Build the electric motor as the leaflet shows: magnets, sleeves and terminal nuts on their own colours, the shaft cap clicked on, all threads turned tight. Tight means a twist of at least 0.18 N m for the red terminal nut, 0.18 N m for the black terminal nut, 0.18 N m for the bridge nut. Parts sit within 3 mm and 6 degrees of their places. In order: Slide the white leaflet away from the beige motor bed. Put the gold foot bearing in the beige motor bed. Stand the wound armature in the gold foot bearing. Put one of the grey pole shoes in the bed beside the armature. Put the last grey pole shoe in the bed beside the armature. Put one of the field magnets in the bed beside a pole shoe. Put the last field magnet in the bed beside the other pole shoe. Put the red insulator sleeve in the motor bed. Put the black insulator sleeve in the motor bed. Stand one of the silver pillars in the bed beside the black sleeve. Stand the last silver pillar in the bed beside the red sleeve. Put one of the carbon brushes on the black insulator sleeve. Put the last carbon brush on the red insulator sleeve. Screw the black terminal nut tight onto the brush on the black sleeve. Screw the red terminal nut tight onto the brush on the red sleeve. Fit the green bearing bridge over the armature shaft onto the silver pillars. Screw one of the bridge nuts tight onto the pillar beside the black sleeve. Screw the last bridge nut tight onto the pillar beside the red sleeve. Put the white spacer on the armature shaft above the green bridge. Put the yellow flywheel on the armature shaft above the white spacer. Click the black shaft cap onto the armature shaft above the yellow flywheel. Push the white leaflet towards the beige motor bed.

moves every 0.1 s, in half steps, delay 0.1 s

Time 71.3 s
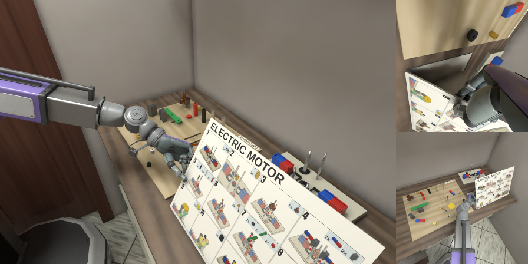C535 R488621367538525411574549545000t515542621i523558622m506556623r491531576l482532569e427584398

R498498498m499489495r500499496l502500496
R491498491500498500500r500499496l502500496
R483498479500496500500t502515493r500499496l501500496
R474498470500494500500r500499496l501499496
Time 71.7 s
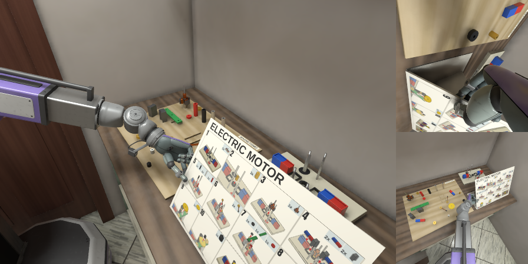C535 R488621366539525411574549546000t515543621i523557621m506556623r492530572l483531563e426584397

R472498466500492500500
R472498466500492500500r500499496l501500497
R472498466500492498500
R472498466500492498500r500500496l500501498
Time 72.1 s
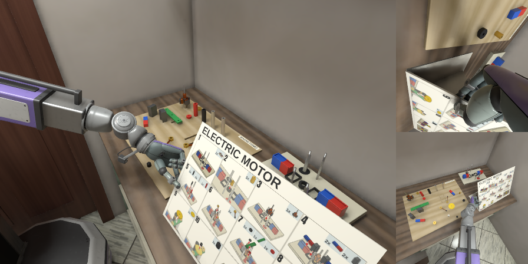C535 R483621360543525413571549550000t515543621i523557621m506556623r492529568l484530559e420584391

R472498466500492500500
R472498466500494500500r500500496l500500499
R472498468500494500500
R474498470500494500500
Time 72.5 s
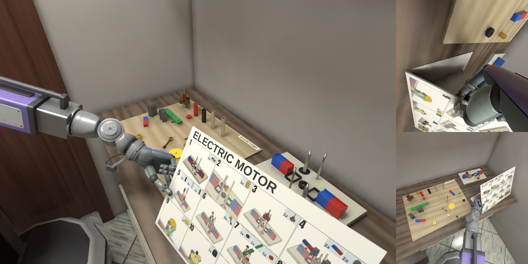C535 R478621354548525416569549553000t515543621i523557621m506556623r492529565l483531557e414584384

R480498475500494500500
R489498485
hold
R498498498
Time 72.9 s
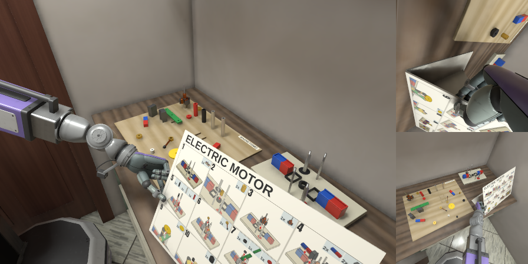C535 R475621350550525417567549556000t515543621i523557621m506556623r492528565l483531556e409584379

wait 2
R492498495
R487498491
R483498489
R485498489t502511495i499497499m500491496
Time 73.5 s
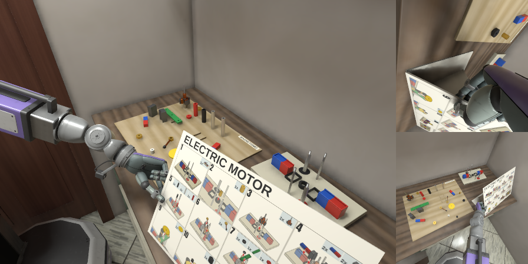C535 R473621349550525417567550555000t515543621i523557621m506556623r492528565l483531556e408583378

R490498493t501504499i500499500m500497499r500500499
R494500496502500500500t500499500i500501500m500501500r500500501
Rr499500500
Ri500501500m500501500r500500499
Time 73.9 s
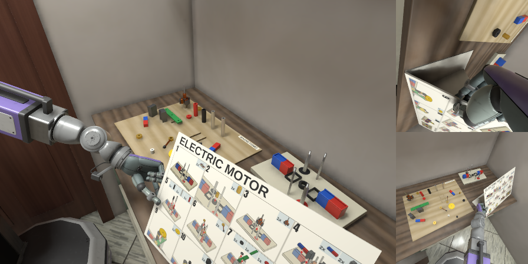C535 R472621348550525417567549556001t516542622i523557622m506557623r492528565l483531556e406583377

Rt500500499i500502500m500501500r500500499
R498496502t500497499i500503500m499503499
R493486516508508501500t500490500i501509501m500508500r500500503l500500503
R486474533518516505500t500486501i501514501m500510500l500500505
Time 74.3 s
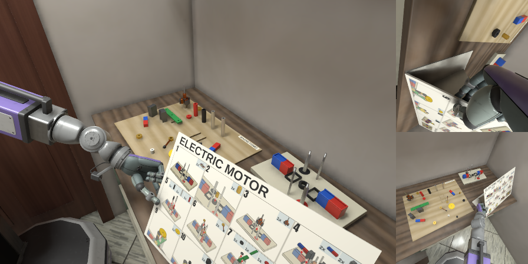C535 R471621348550526417567549556006t515539621i523560622m506560623r492528565l483531557e406583377

R481466543524520506500t500488501i500513501m500509500r499502508l500501510
R481468541524518506500l500501506
R488480527516512503500i500502500m500502500r500501505
R495492512i500499500r500501503l500501502
